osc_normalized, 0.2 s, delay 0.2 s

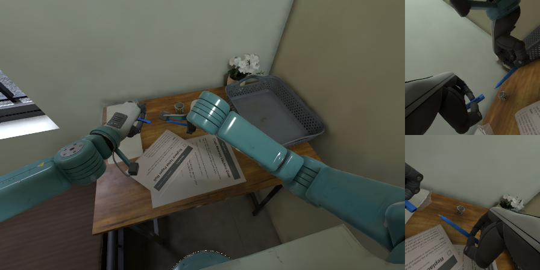R 523 -76 103, 12 26 -96, 90 -43 0, 0, tips 18 36 106, 19 54 109, 6 45 63. L 557 63 142, 58 -22 -79, -65 45 -60, 0, tips 18 -35 106, 19 -54 108, 7 -45 63. Camera 161 -19 550, 58 -15 -80, -26 -97 0

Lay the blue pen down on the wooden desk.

[0.182, -0.100, -0.136, -0.041, 0.016, 0.001, 1.00, 0.000, 0.000, 0.000, 0.000, 0.000, 0.000, 0.000, 0.000, 0.000, -0.178, 0.140, -0.110, 0.013, 0.161, 0.025, 0.99, 0.000, 0.000, 0.000, -0.003, -0.006, -0.001, 0.000, 0.000, 0.000]
